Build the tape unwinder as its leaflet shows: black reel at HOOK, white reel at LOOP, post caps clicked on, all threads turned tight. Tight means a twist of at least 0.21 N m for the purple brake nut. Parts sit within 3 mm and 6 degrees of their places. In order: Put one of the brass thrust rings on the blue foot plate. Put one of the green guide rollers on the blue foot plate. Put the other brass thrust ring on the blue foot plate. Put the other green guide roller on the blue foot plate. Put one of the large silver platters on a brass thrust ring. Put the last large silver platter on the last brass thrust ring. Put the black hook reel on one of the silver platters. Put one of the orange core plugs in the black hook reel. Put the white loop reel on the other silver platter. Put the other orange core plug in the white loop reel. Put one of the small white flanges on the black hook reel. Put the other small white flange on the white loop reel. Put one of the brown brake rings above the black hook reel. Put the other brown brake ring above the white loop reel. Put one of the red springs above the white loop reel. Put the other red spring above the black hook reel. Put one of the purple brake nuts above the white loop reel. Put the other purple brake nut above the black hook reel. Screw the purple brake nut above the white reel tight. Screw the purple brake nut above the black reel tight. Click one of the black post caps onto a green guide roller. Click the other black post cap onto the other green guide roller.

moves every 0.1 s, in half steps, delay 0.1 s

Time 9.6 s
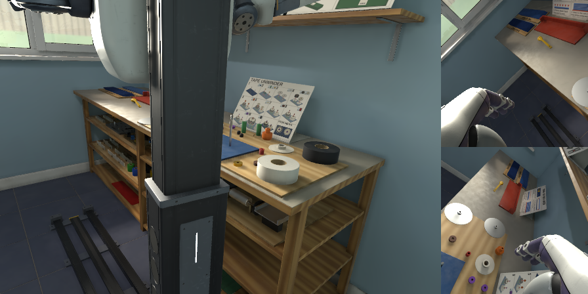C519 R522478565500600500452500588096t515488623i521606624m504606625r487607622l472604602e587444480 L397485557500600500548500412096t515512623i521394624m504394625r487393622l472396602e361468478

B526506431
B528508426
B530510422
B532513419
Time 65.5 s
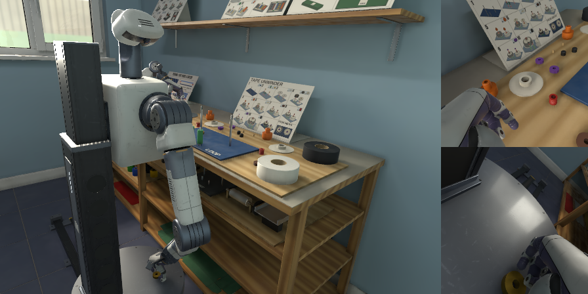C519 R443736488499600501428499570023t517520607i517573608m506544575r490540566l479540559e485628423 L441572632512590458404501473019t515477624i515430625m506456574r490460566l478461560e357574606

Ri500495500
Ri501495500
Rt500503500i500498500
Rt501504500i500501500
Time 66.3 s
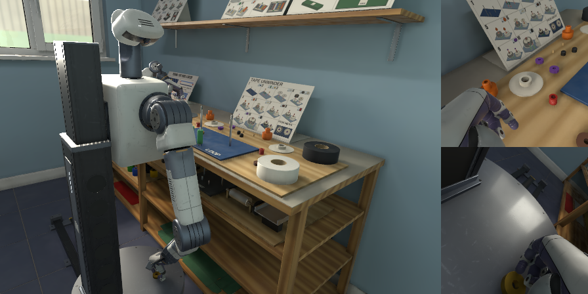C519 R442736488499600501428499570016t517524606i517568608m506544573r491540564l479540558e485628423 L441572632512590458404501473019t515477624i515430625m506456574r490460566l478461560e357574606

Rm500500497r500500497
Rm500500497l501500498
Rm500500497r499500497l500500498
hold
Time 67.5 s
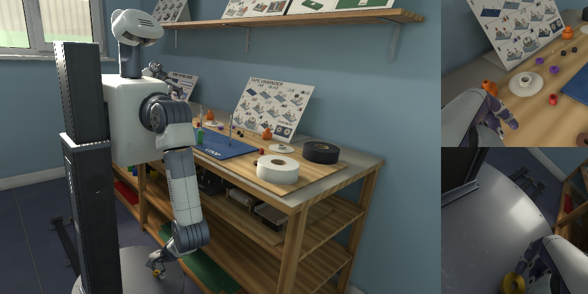C519 R442732488499600501428498570016t517525607i517567608m506545563r490541557l478541551e485627420 L441572632512590458404501473019t515477624i515430625m506456574r490460566l478461560e357574606

R500484500r499501499
hold
R500496500
hold
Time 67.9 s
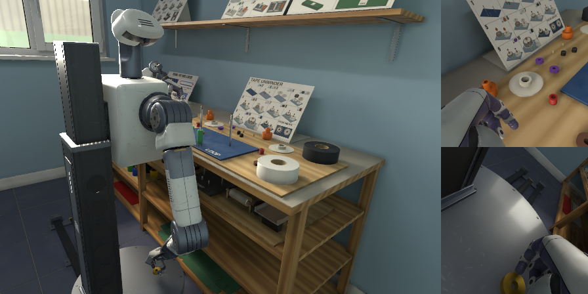C519 R442730488499600501428499570016t517525607i517567608m506545563r490542556l478542551e484626418 L441572632512590458404501473019t515477624i515430625m506456574r490460566l478461560e357574606

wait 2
R500496500 L500496500
R500488500e496488498 L500488500e500488500
R500478500e498478499 L500478500e500478500
R499470502e499468502 L500468500e500468500
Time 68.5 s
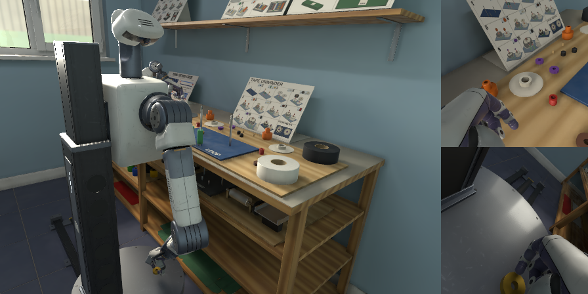C519 R443728488499600501428499570016t517525607i517567608m506545563r490542556l478542551e484624417 L441570632512590458404501473019t515477624i515430625m506456574r490460566l478461560e357572606

R499462502e500462500 L500462500e500462500
R500454500e499456497 L500454500e502456501
R500446500e499452493 L500446500e502452501
R500446500e499452493 L500446500e503452504
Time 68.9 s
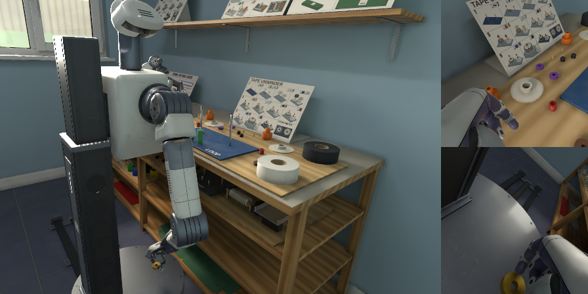C519 R442721488499600501428499570016t517525607i517567608m506545563r490542556l478542551e484618417 L441563632512590458404501473019t515477624i515430625m506456574r490460566l478461560e357566606

R500450500e500454496 L500450500e502452501
R501456498e500454500 L500458500e500456500
R500454500e500454500 L500454500e500454500
R500454500e500454500 L500456500e500454500
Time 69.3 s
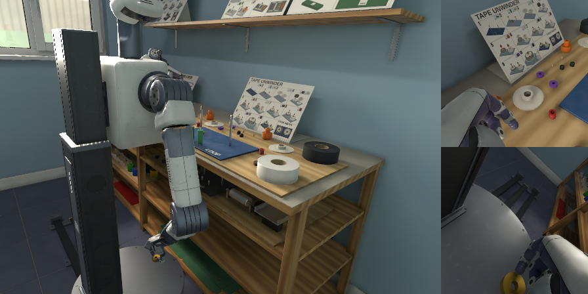C519 R442711488499600501428499570016t517525607i517567608m506545563r490542556l478542551e484609416 L441553632512590458404501473019t515477624i515430625m506456574r490460566l478461560e357556606

R500454500e500454500 L500454500e500454500
R500454500e500454500 L501454498e500454500
R500454500e500454500 L500454500e500454500
R500454500e500454500 L500454500e500454500
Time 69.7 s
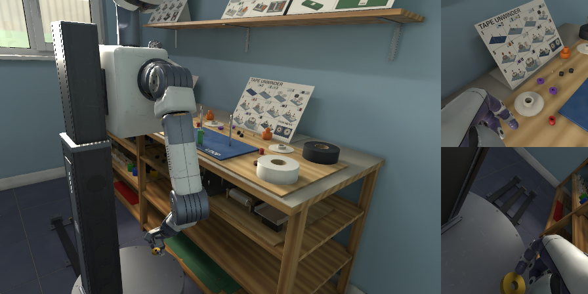C519 R442701488499600501428499570016t517525607i517567608m506545563r490542556l478542551e484598416 L441543631512590458404501473019t515477624i515430625m506456574r490460566l478461560e357545606

R500454500e500454500 L500456500e500454500
R500456500e500454500 L500456500e500456500
R500454500e500454500 L500454500e500454500
R500454500e500454500 L500454500e500454500
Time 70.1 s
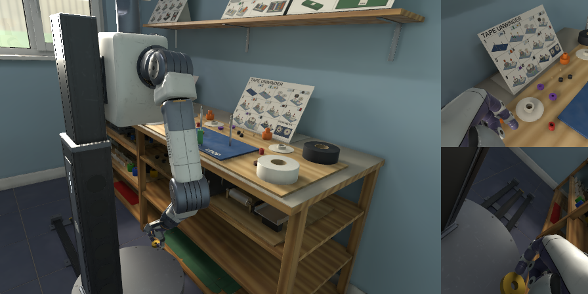C519 R442693488499600501428499570016t517525607i517567608m506545563r490542556l478542551e484591416 L441535632512590458404501473019t515477624i515430625m506456574r490460566l478461560e357538606

R500452500e501454498 L500454500e500454500
R500456500e500456500 L500456500e500456500
R500458500e500456500 L500458500e500456500
R500456500e500456500 L500456500e500456500
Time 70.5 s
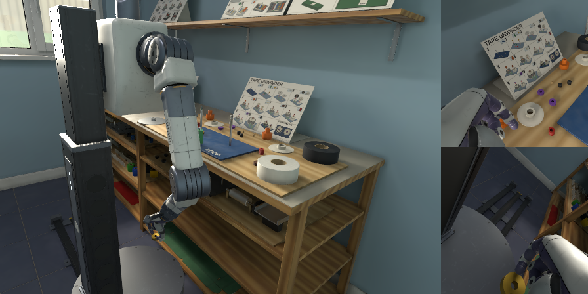C519 R442684488499600501428499570016t517525607i517567608m506545563r490542556l478542551e484582416 L441526632512590458404501473019t515477624i515430625m506456574r490460566l478461560e358529606

R500456500e500456500 L500458500e500456500
R500456500e500454500 L500456500e500456500
R500456500e499454502 L500456500e500456500
R499454502e500454500 L500454500e500454500
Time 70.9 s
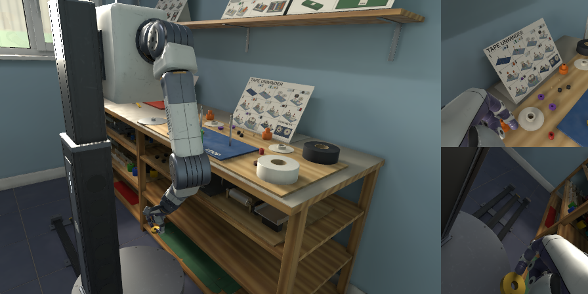C519 R442676488499600501428499570016t517525607i517567608m506545563r490542556l478542551e484573416 L441518632512590458404501473019t515477624i515430625m506456574r490460566l478461560e357521606

R500452500e501454498 L500454500e500454500
R500454500e501454498 L500454500e500454500
R501456498e500454500 L500454500e500454500
R500456500e500454500 L500456500e500454500
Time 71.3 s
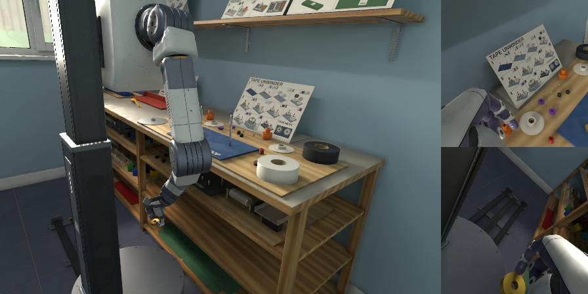C519 R442665488499600501428499570016t517525607i517567608m506545563r490542556l478542551e484562416 L441507632512590458404501473019t515477624i515430625m506456574r490460566l478461560e357509606

R502456501e500454500 L500456500e500456500
R499460502e501456503 L500460500e498458499
R500466500e503458508 L500468500e497462496
R500476500e501468507 L500478500e497470496
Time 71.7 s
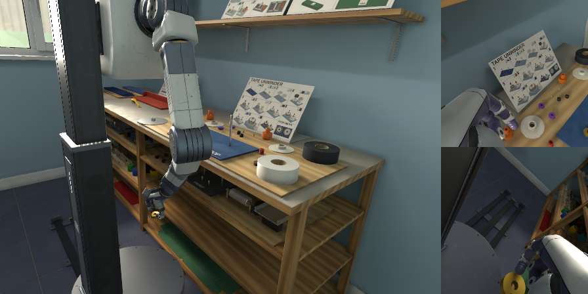C519 R442657488499600501428499570016t517525607i517567608m506545563r490542556l478542551e484553417 L441499632512590458404501473019t515477624i515430625m506456574r490460566l478461560e357501606

R502486501e500482504 L500486500
Re500496500
hold
hold
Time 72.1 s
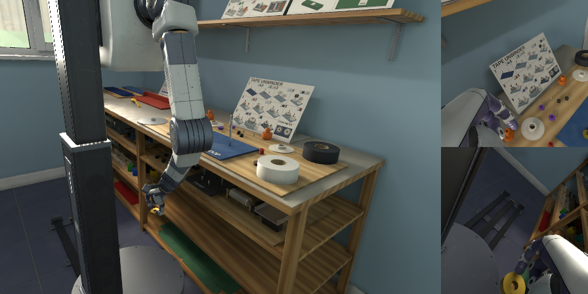C519 R443655488499600501428499570016t517525607i517567608m506545563r490542556l478542551e484551418 L441497632512590458404501473019t515477624i515430625m506456574r490460566l478461560e357499606

hold
hold
R501492498500502500500
R502482496
R506468492
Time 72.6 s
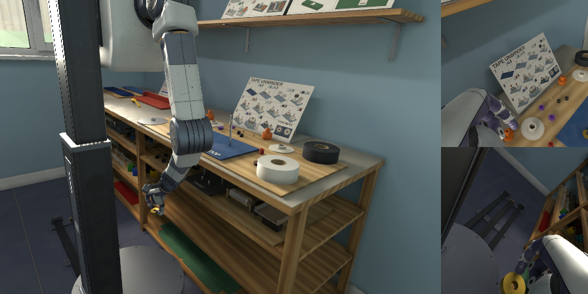C519 R443655488499600501429499570016t517525607i517567608m506545563r490542556l478542551e484551417 L441497632512590458404501473019t515477624i515430625m506456574r490460566l478461560e357499606

R513454489500502500500
R520434479500504500500
R527420474500508500500
R535410466500512500500
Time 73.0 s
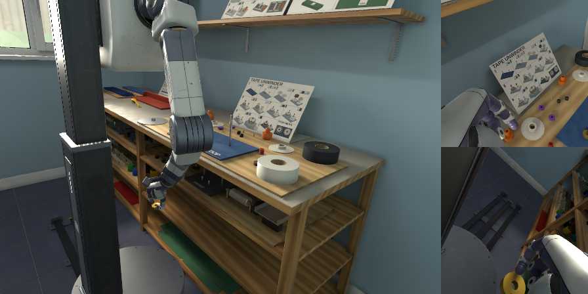C519 R445646486499600501430499571016t517525607i517567608m506545563r490542556l478542551e485547409 L441497632513590458404501473019t515477624i515430625m506456574r490460566l478461560e357499606

R543404464500514500500
R552402464500518500500
R556402466500520500500
R561404469500522500500
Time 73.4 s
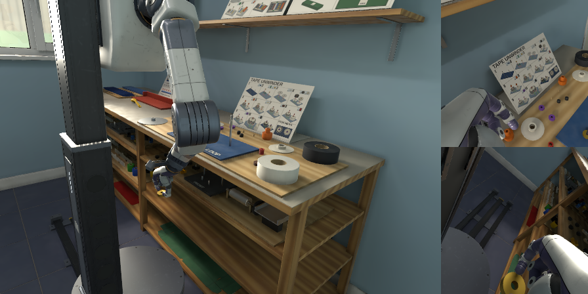C519 R453627479499600501437498577016t517525607i517567608m506545563r490542556l478542551e489536395 L441497631513590458404501473019t515477624i515430625m506456574r490460566l478461560e357499606

R567406471500524500500
R573408477500528500500e527422448
R577412481498530499500e527420453
R582416489498530499500e529424466
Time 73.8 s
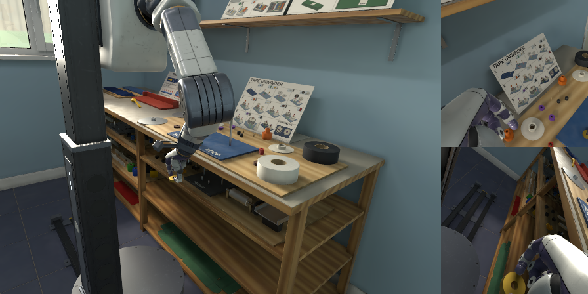C519 R468606473499600501452498588016t517525607i517567608m506545563r490542556l478542551e496517381 L441497632513590458404501473019t515477624i515430625m506456574r490460566l478461560e357499606

R590420495498532499500
R592428505500532500500
R596436514500534500500
R600444525500534500500
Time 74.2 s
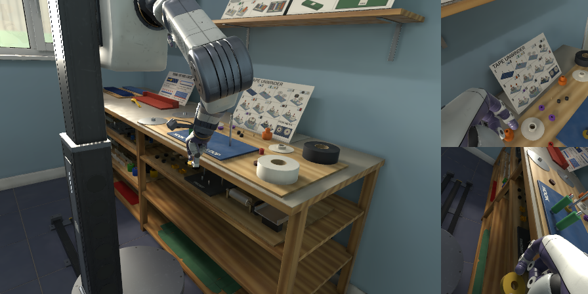C519 R483593472499600501470499595016t517525607i517567608m506545563r490542556l478542551e502506377 L441497632513590458404501473019t515477624i515430625m506456574r490460566l478461560e357499606

R602456533498534499500
R601472541499532497500
R596488545501528498500
R584506546500522500500
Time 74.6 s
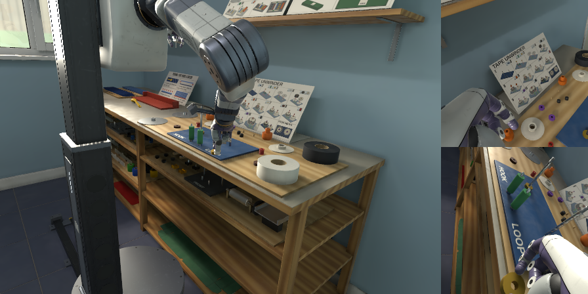C519 R503584478500600500492500600016t517525607i517567608m506545563r490542556l478542551e507503378 L441497632512590458404501473019t515477624i515430625m506456574r490460566l478461560e357499606

R572520544500518500500e494568533
R557534538500514500500
R543542529501510498500
R530544520
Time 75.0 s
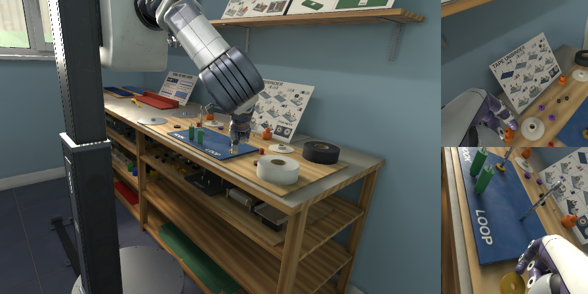C519 R518588487499600500506500600016t517525607i517567608m506545563r490542556l478542551e506517386 L441497632512590458404501473019t515477624i515430625m506456574r490460566l478461560e357499606

R519542515
R512536508500502500500
R505530503
R502520501
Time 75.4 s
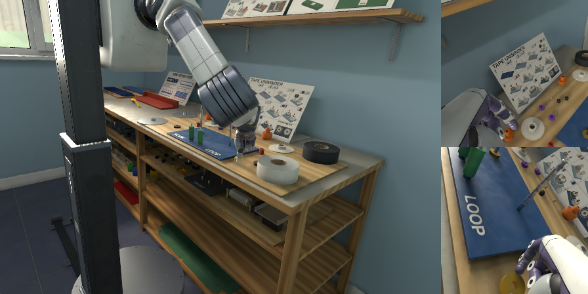C519 R522595490500600501508499600016t517525607i517567608m506545563r490542556l478542551e505522389 L441497632512590458404501473019t515477624i515430625m506456574r490460566l478461560e357499606

R500512500
R500506500
Rt499502499i501496499r500501500
R500500500t499501500i500498500
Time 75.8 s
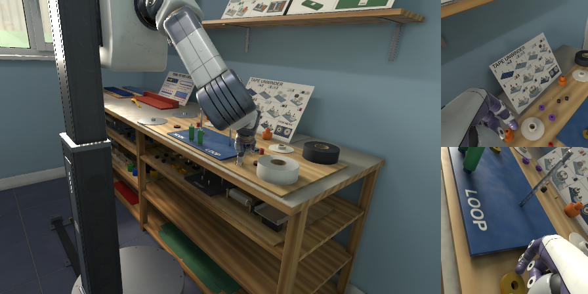C519 R522598490500600501508499600016t517525607i517567608m506545563r490542556l478542551e504523390 L441497632512590458404501473019t515477624i515430625m506456574r490460566l478461560e357499606

Rt500499500i500501500r500499500
Rt500496500i500503499r500499500
Rt500494501i500505499
Rt500494500i499507500m500499505r500500503l501498502
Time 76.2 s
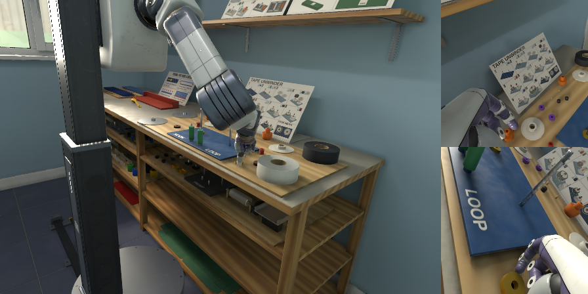C519 R522598490500600501508499600021t517521607i517570607m506545563r490541556l478542551e504523390 L441497632512590458404501473019t515477624i515430625m506456574r490460566l478461560e357499606

Rm500498507r500499504l500498505
Rm500498507r500499507l500499504
R500496500m500500506l500499502
R503486499501500503500m500501504r500500504l500500502
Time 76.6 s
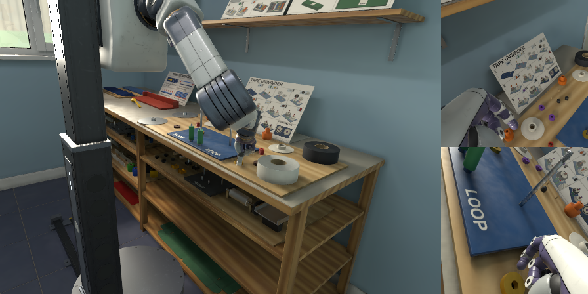C519 R522598490500600501508499600026t517518607i516575608m506543571r490540563l478540556e504523390 L441497632512590458404501473019t515477624i515430625m506456574r490460566l478461560e357499606

R504474500501500507500m500501503
R512466499500500518500r500500502l501500502
R517462498500500530500l501500502
R522464498501500537500
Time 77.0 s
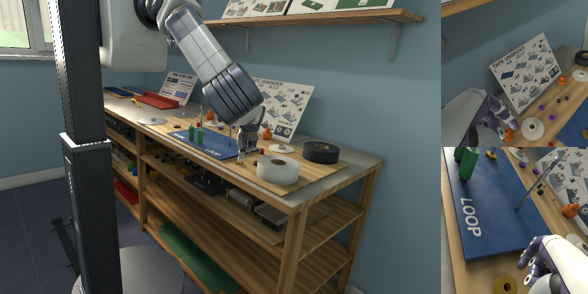C519 R524592489489599501508500600026t517518607i516575608m506543574r490540566l479539558e510518390 L441497632512590458404501473019t515477624i515430625m506456574r490460566l478461560e357499606

R523468499504500540500l500500502
R522476498505500539500
R520478497504500536500
R513484497501500528500
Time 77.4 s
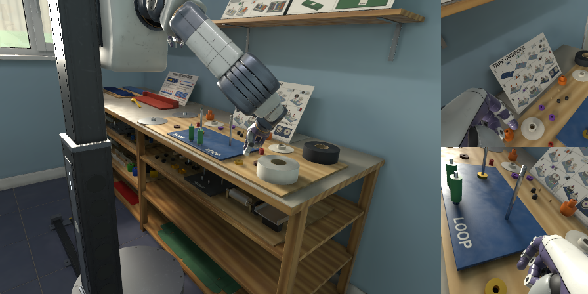C519 R527587489464593503508500600026t517518607i516575608m506543574r490540566l478539560e515516392 L441497632512590458404501473019t515477624i515430625m506456574r490460566l478461560e357499606

R509490500502500519500
hold
hold
R500500500
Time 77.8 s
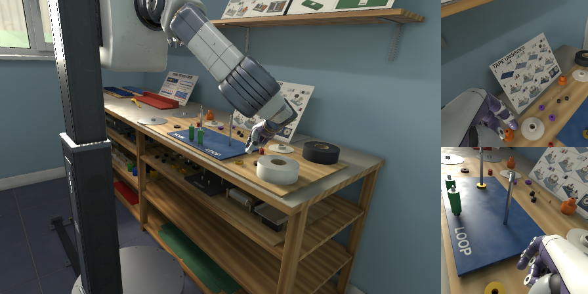C519 R528585489457590504508500600026t517518607i516575608m506543574r490540566l478539560e516517393 L441497632512590458404501473019t515477624i515430625m506456574r490460566l478461560e357499606

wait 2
Rt500500501i500501502
Rt501496508i499507510
Rt503486515i498518516
Rt499476515i499523513
Rt499476507i500517505
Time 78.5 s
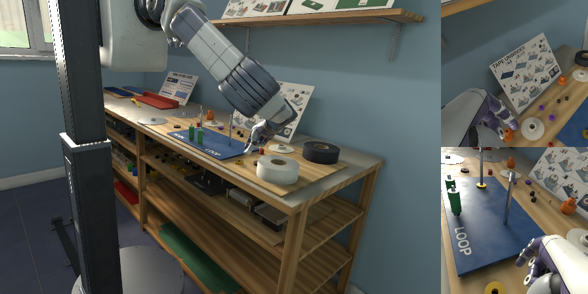C519 R528585489457590504508500600044t519508619i514590623m506543574r490540566l478539560e516517393 L441497632512590458404501473019t515477624i515430625m506456574r490460566l478461560e357499606

Rt497486501i501510499
Rt498494499
Rt498497499i500503499
hold
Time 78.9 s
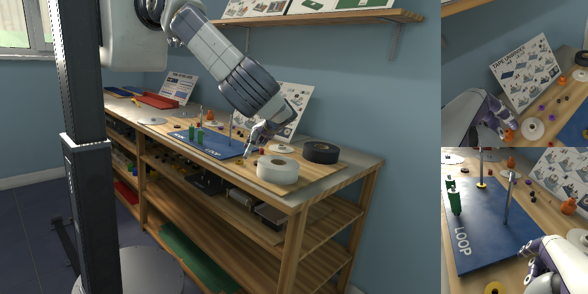C519 R528585489457590504508500600071t515489623i515605623m506543574r490540566l478539560e516517393 L441497632512590458404501473019t515477624i515430625m506456574r490460566l478461560e357499606

Rt500499500
hold
hold
hold
hold
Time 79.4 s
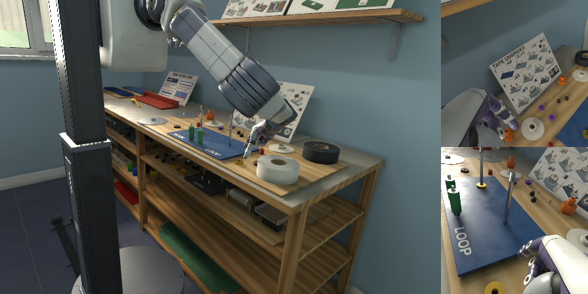C519 R528585489457590504508500600072t515488623i515605623m506543574r490540566l478539560e516517393 L441497632512590458404501473019t515477624i515430625m506456574r490460566l478461560e357499606

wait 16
R500498500499504502500t500511501i500481502 L496512500t501502500i500498500
R501496498499508502500t500512501 L488530501
R500496496500518500500t500513501i500485501 L478558500500504500500t500501500
R499498493500524500500t500512500i500488500 L470580502500508500500
R497500492500528500500t500513500i500495500 L463598501499510502500
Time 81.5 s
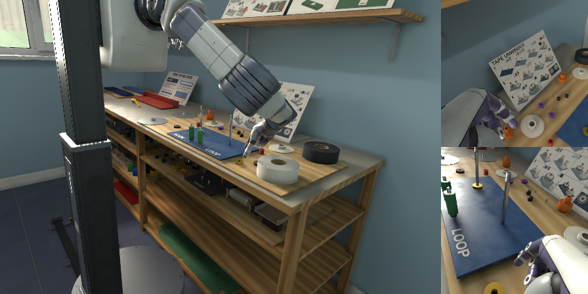C519 R528585489457590507516500599048t515502624i515586625m506543574r490540566l478539560e515514391 L438504632512590458403501474022t515479624i515428625m506456574r490460566l478461560e354503602

R498502495502526501500t500512500i500495500 L462604503499512502500
R497504496502520501500t500501500i500497500 L461608502500514500500
R498504499500512500500t500503500i500492499m500500498r500500498l501500498 L461608502500514500500
Rt500503500i500498500m500500501r500500501l501500500 L461608502500514500500
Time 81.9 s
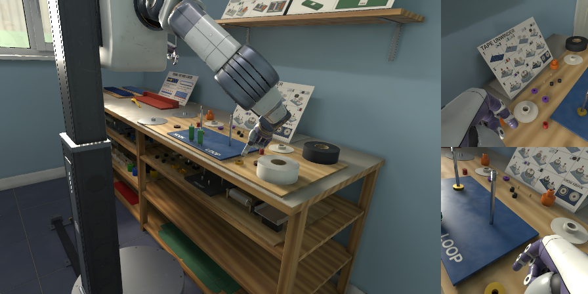C519 R527585488458590514532500595034t515512625i515578625m506543574r490540566l478539560e513511387 L431525632508590457402501483022t515479624i515428625m506456574r490460566l478461560e351513595

R500500500500502500500m500500501r500500501 L462606503499514502500
R500500500t500501500i500499500m500500501r500500501 L461608502501516503500
Rt500501500i500501500 L461606502502516501500
L461608502502514501500
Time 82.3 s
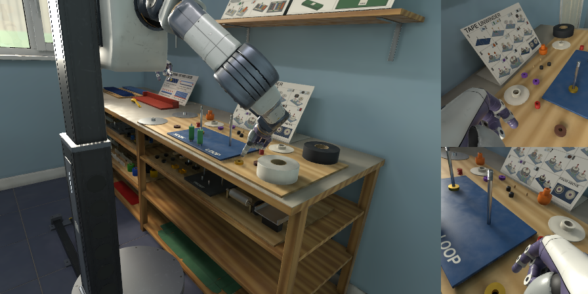C519 R528585488458590515533500594029t515515625i515576625m506543574r490540566l479539560e513511387 L423546632503590456400500492022t515479624i515428625m506456574r490460566l478461560e350520590

L461608502500514500500
L462608500500514500500
L464606500500514500500
L470600493501512503500
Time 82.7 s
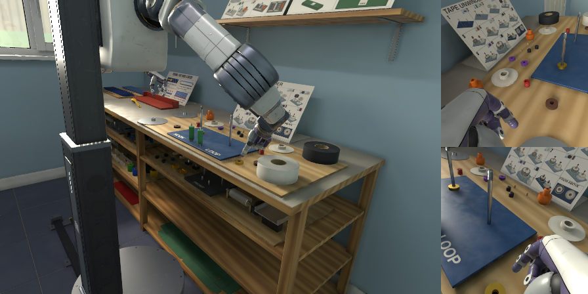C519 R527585488458590515533500594030t515516625i515577625m506543574r490540566l479539560e513511387 L416564633500590456400501501022t515479624i515428625m506456574r490460566l478461560e351523588

L476586490502510501500
L483564489
L491542491
L498520495
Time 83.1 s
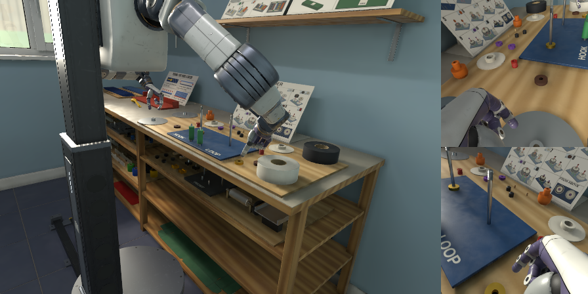C519 R528585488458590515533500594030t515516625i515577625m506543574r490540566l479539560e513511387 L410583631497590456400500508022t515479624i515428625m506456574r490460566l478461560e354528585

hold
hold
hold
R495514502
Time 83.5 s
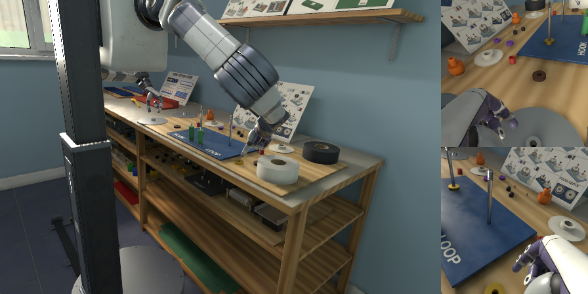C519 R528585488458590515533500594030t515516625i515577625m506543574r490540566l479539560e513511387 L410584630497590456400500507022t515479624i515428625m506456574r490460566l478461560e354528585

R489526503
R484538505498500499500
R484538505
R484534505
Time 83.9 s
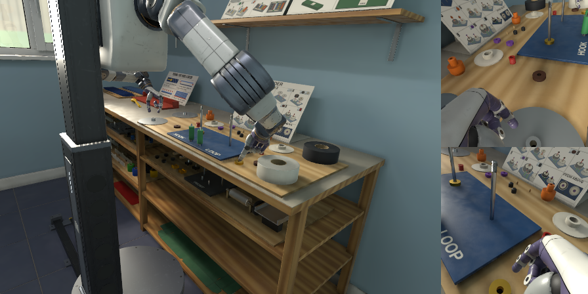C519 R525591488458590514533500594030t515516625i515577625m506543574r490540566l479539560e512514388 L410584630497590456400500507022t515479624i515428625m506456574r490460566l478461560e354528585

R487526503
R492520503
R495512502t500506500i500494500
R497506501t500512500i500488500
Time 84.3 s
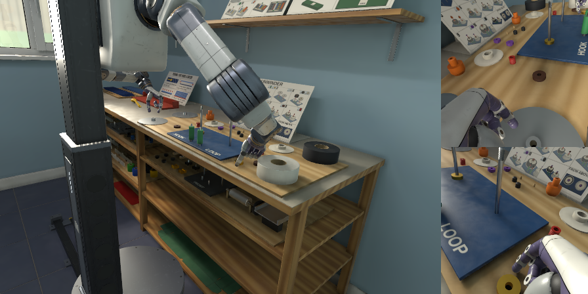C519 R523595489459590514533500594029t515516625i515576625m506543574r490540566l479539560e510519390 L410584630497590456400500507022t515479624i515428625m506456574r490460566l478461560e354528585

R497506501
Rt500505499i501496499
Rt499508498i501492498m500500498r500500497l500500498
Rt500513496i502487496m500500497
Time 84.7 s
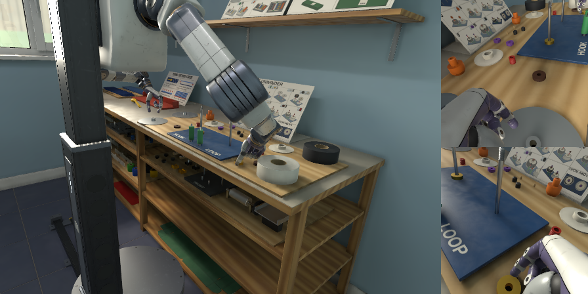C519 R523595489459590514533500594019t516523625i515569625m506543574r490540566l479539560e510519390 L410584630497590456400500507022t515479624i515428625m506456574r490460566l478461560e354528585

R498506499t499514497m500500497r500500497l501500497
Rt499515497i501488497m500500497r500500497
R498502499t499514497m500500497r500500497l501500498
R498494499m500500497r500500497l500500498
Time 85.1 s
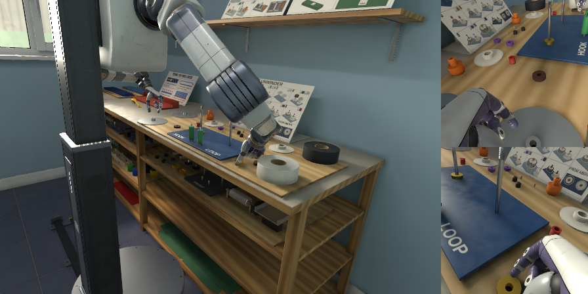C519 R523596489459590514533500594016t516524624i515567625m507544569r490540562l479539556e510519390 L410584630497590456400500507022t515479624i515428625m506456574r490460566l478461560e354528585

R497480501m500500497r500500497l500500498
R498452508t500511498i502490498m500500497l500500498
R497426514t500506499i501494499m500500497r500501497l500501498
R496408529t500505499i501495499r500501498l500501498
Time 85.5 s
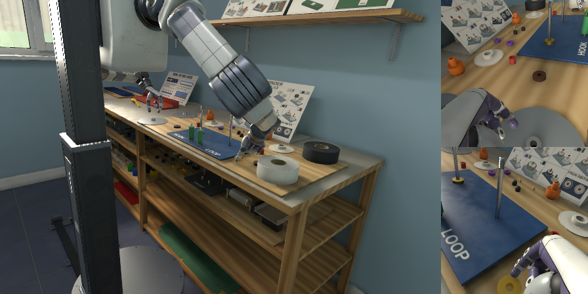C519 R523588491459590514533500594017t515524624i515568625m507544566r490540559l479540553e512514388 L410584630497590456400500507022t515479624i515428625m506456574r490460566l478461560e354528585

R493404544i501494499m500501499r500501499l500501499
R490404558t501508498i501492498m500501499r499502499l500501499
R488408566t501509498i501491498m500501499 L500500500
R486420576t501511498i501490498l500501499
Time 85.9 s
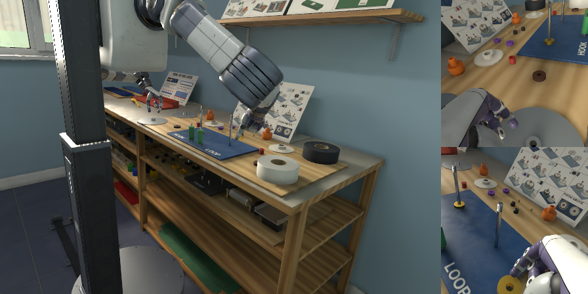C519 R521571499459590514533500594017t516524624i515568625m507545564r490542557l478541552e516512390 L410584630497590456400500507022t515479624i515428625m506456574r490460566l478461560e354528585

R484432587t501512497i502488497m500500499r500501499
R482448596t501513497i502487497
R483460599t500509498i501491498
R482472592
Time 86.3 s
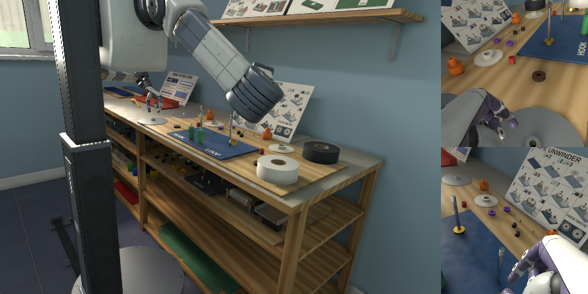C519 R517558519459590514533500594000t517537621i517555622m507545563r490543556l478542551e521525407 L410584630497590456400500508022t515479624i515428625m506456574r490460566l478461560e354528585

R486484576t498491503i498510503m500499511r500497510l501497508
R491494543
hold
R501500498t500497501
